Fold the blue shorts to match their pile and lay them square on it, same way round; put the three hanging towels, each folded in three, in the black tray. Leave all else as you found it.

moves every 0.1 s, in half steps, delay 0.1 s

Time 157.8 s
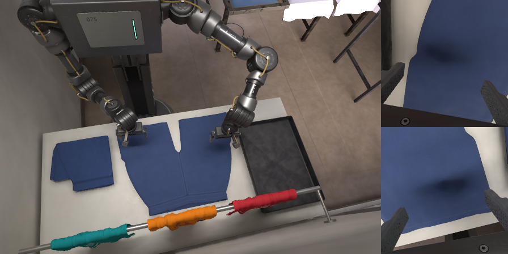C566 R449797363500600500401500487110e394764414 L561793361500600500401500487110e586699410

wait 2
Re489500487
Re484498478
Re484498478
hold
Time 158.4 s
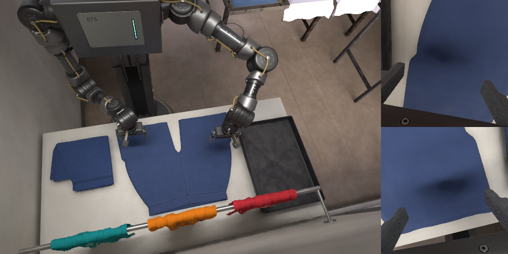C566 R449797363500600500401500487110e392764411 L561793361500600500401500487110e586699410

hold
hold
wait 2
B500500501
B500500506
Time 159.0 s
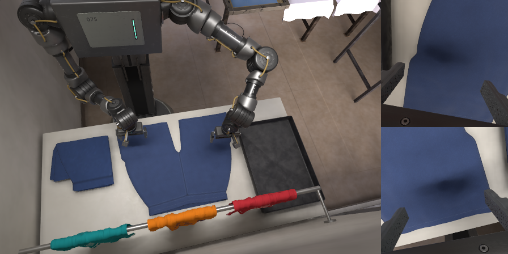C566 R449797363500600500401500487110e391764410 L561793361500600500401500487110e586699410

B500500515
B500500524
L502500504 B500500532
B500500540
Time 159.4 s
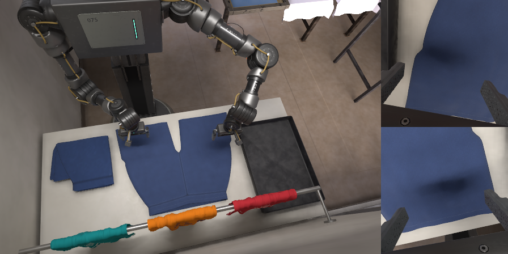C566 R453797364500600500401500483110e393764408 L565793366500600500401500483110e588699416

B500500548
R501500501 B500500554
B500500560
L501500501 B500500565
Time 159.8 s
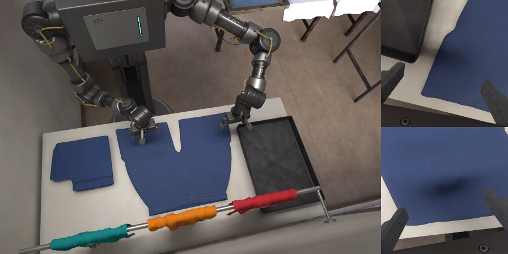C566 R466797367500600500405500470110e401764403 L576793385500600500405500470110e592699438

B500500570
L500498503 B500500575
B500500578
B500500581
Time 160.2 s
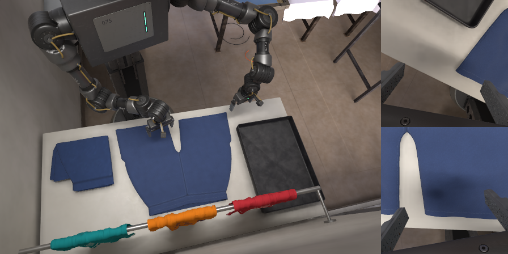C566 R485797375500600500413500451110e414764397 L589793416500600500413500451110e593699471

L500500500 B500500582
B500500582
B500500583
B500500581
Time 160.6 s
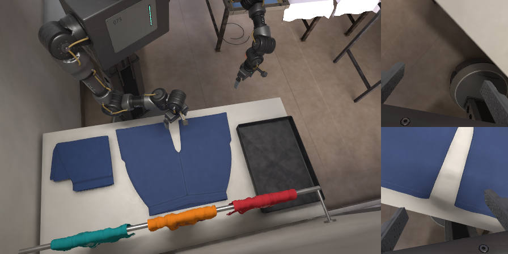C566 R504797390500600500428500431110e430764393 L595793455500600500428500431110e585699509

B500500579
B500500575
B500500571
B500500566
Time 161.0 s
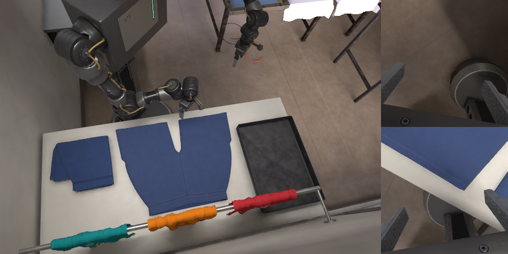C566 R519797408500600500447500416110e446764393 L591793493500600500447500416110e569699543

B500500561
B500500556
B500500549
L500498498 B500500541
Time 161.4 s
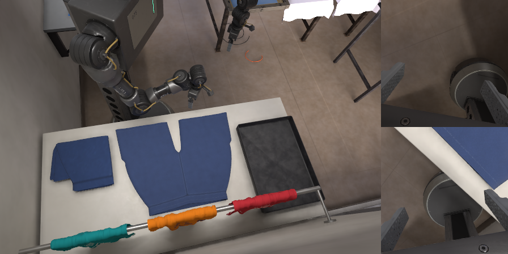C566 R527797424500600500463500407110e458764396 L582793521500600500463500407110e551699567

B500500533
L501500496 B500500525
B500500516
R499500496 L501500496 B500500508
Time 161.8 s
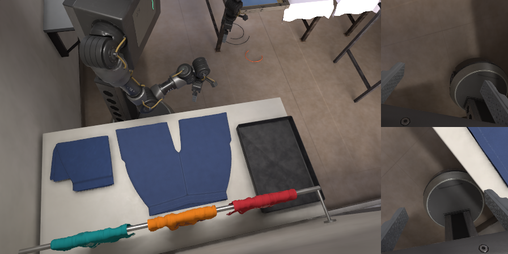C566 R530797434500600500473500404110e464764399 L575793536500600500473500404110e539699578

hold
hold
hold
hold
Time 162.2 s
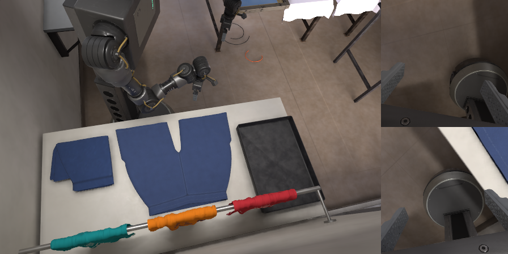C566 R530797435500600500475500403110e465764399 L574793538500600500475500403110e538699579

hold
R500506500e500506500 L500506500e500506500
R500522500e500522500 L500522500e500522500
R500538500e500538500 L498538500e500538500
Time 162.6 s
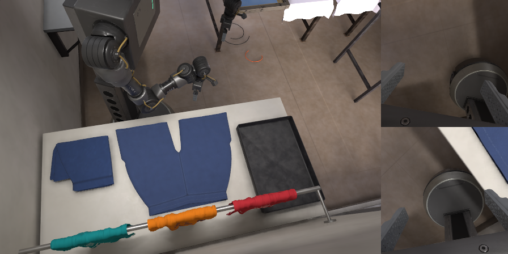C566 R530798435500600500475500403110e465764399 L574794538500600500475500403110e538699579

R500544500e500544500 L500544500e500544500
R500538500e500542500 L500538500e500540500
R500524500e500528500 L500524500e500526500
hold
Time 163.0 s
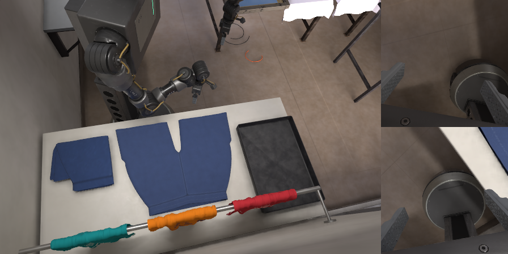C566 R530806435500600500475500403110e465773399 L574802538500600500475500403110e538708579

hold
hold
hold
hold
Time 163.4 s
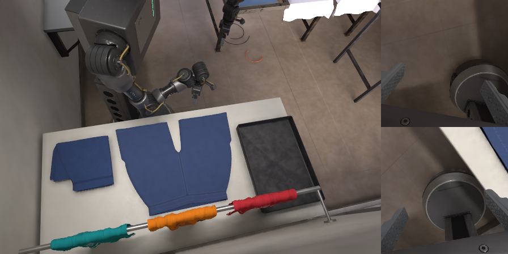C566 R530807435500600500475500403110e465774399 L574803538500600500475500403110e538709579

R503500478498504500495 L501500480498504500496
R509498457495510497490 L498498458498510500491
R512496437493514496500 L498496442498514500500
R514494427493518496486 L499496432499516498491
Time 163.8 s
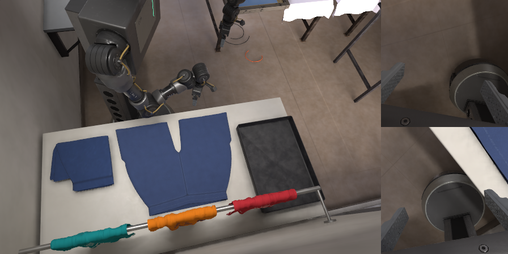C566 R531807431501600498472499404110e465774396 L574803534500600499472499404106e539710577

R517494418493520496500 L499496423497518497500
R519494410491522496495 L498496417496518499495
R520494404489522495500 L498496411496520499500e537502445
R520494398489524495495 L498496404496522499496e540492440
